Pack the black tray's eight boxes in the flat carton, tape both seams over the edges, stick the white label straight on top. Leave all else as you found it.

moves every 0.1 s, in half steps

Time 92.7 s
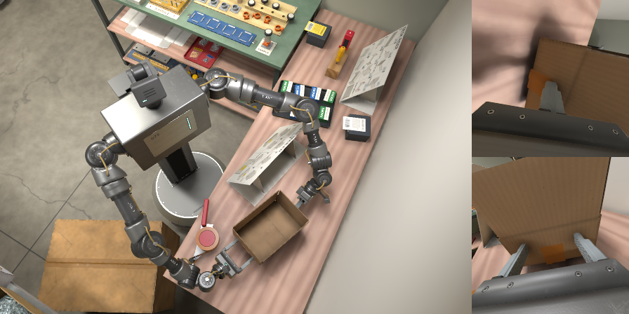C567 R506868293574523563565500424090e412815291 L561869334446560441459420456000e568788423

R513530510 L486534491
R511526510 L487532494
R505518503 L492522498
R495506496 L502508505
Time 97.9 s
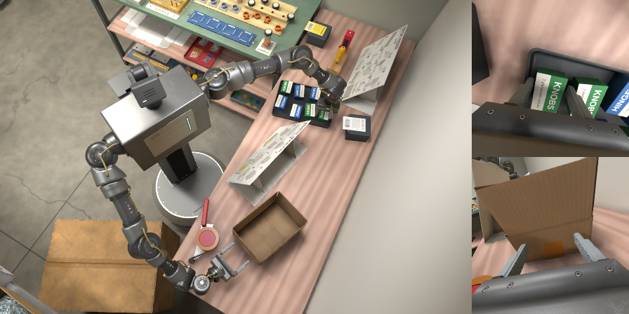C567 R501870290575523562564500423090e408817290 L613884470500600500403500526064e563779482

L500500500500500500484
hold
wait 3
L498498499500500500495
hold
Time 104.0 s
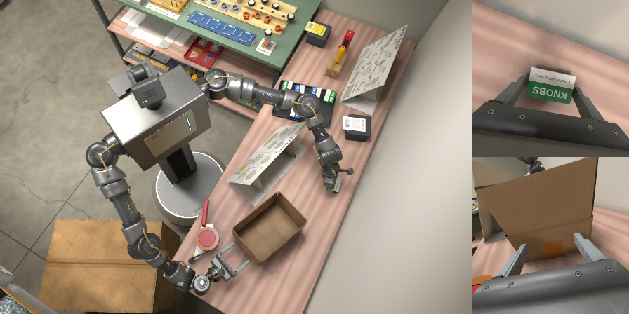C567 R501870290575523563564500423090e408817289 L617885373532594488464500407091e569787428

L500500500
L500500500500500500500
hold
hold
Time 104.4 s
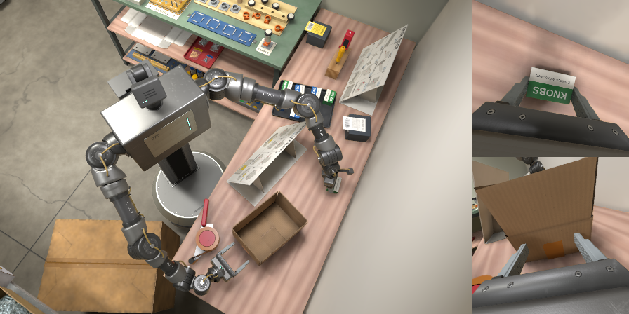C567 R501870290575523563564500423090e408817289 L617885373532594488465500406079e569787427

hold
L500498500500500500496
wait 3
L499444497500502500500
L498390490500504500500
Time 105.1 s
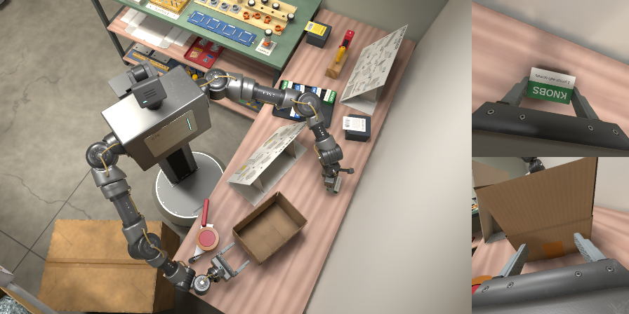C567 R501870289575523563564500423090e408817289 L617880373532594488464500407078e569786428

L497350470499512502500e509412513
L489350453500520504500e501414489
L481354433497524505500e497416474
L470362424497524505500
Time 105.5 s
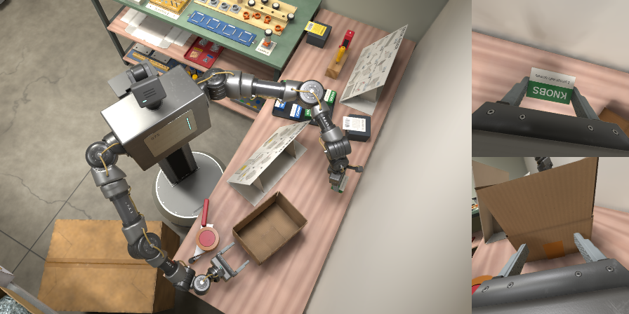C567 R501869290575523563564500423090e408817289 L615856366528595484454499411078e570770428

L452374418496524505500
L435382412496524503500
L417398408496522500500
L404412404496520500500
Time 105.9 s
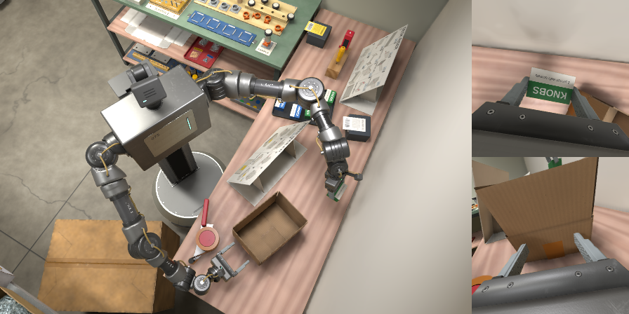C567 R501870290575523563564500423090e408817290 L604834350524595478442495419078e568758422

L391432402496518498500
L385448406496516498500
L375470408497516496500e472474438
L370486414497514496500e470484433
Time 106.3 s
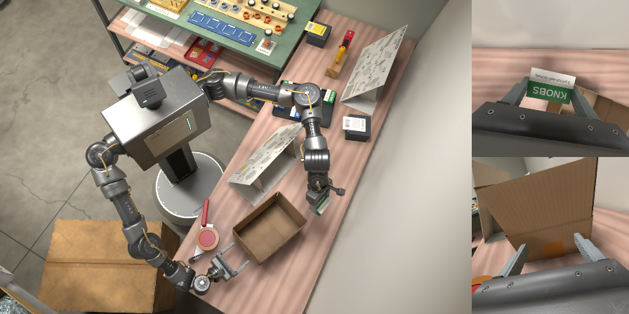C567 R501870290575523563564500423090e408817290 L580823330522593472432495427078e563752411

L367514422499514497500e468498427
L366538432502514496500e467514425
L379570452504516497500e468526427
L393596469506516496500e473544436
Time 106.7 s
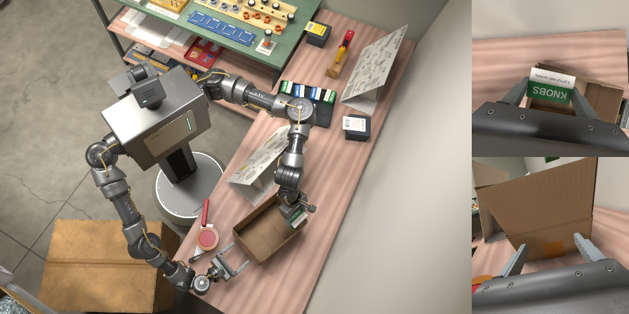C567 R501870290575523563564500423090e408817290 L558829319522593471426497433078e556753397

L425620489507512499500
L455634497504508500500
L482644500
L496646500
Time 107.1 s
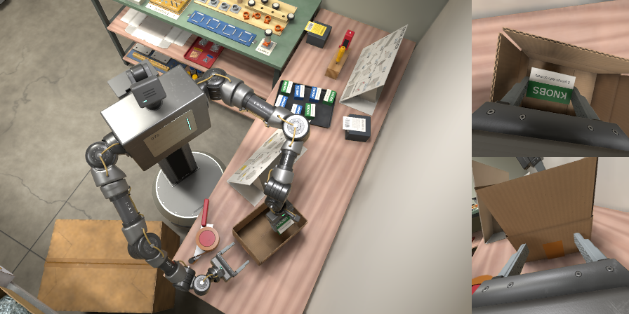C567 R501870290575523562564500423090e408817290 L547857318521594473422500437078e554767389

L504634495
L509620491
L511594490
L510570494
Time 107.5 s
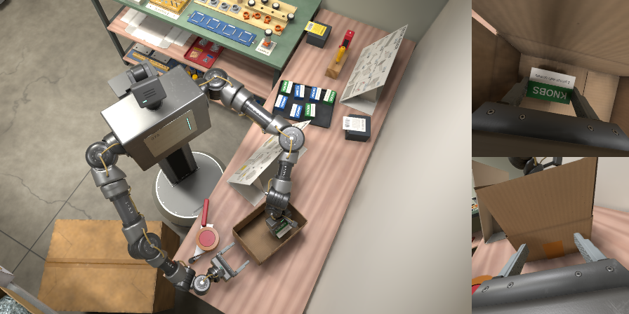C567 R501870290575523562564500423090e408817290 L548878316521594473422500437078e551783386

L506540496
L503522499500500500512e493512492
L500510500e494502493
hold
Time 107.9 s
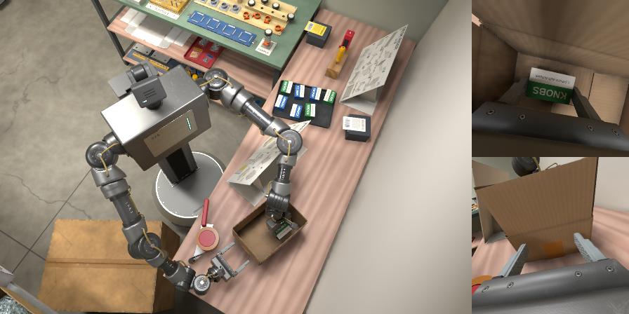C567 R501870290575523562564500423090e408817290 L549883316521594473422500437089e550787385

hold
hold
hold
L499446502
L498394504
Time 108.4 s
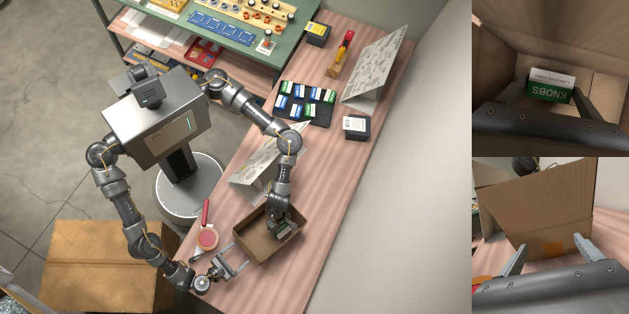C567 R501870290575523563564500423090e408817290 L549881316521594474422500437090e550786386

L498354504
L496354509
L495354511498498499500e512400521
L498352514496498500500
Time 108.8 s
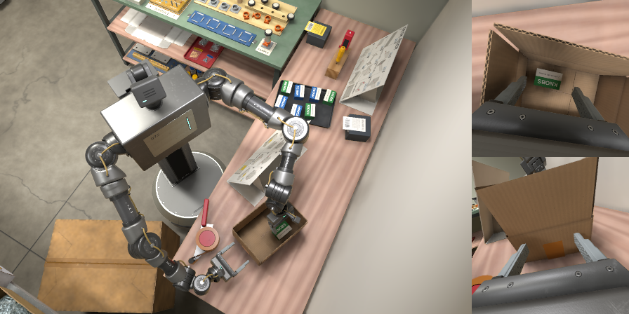C567 R501870290575523563564500423090e408817290 L548854317521594472422499437090e554768389

L503354526490496502500
L511356538485492504500
L527378564480490504500
L547400584480488504500
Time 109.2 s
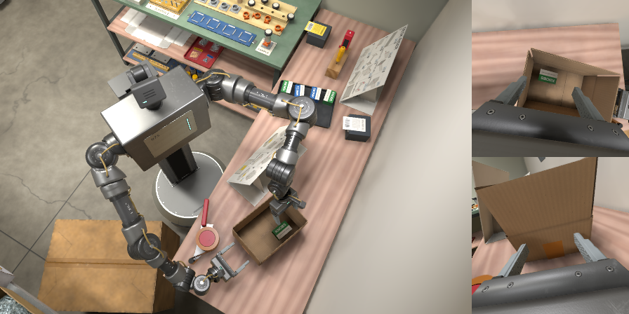C567 R501870290575523563564500423090e408817289 L550828324521591465425493435090e559753402

L566426604480488504500
L574446615482486505500e544492660
L580470622485486504500e535508665
L582484627488486503500e523520663
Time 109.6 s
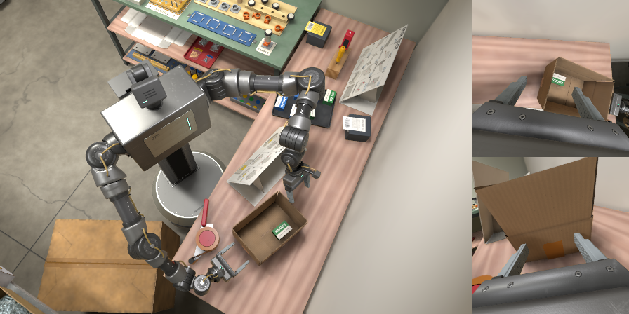C567 R501870290575523563564500423090e408817289 L561817341522587457430483430090e568751431

L583498630489486504500e511536664
L581504629491486505500e498540658
L580514631493486506500e487546651
L576522629494486504500e476546639
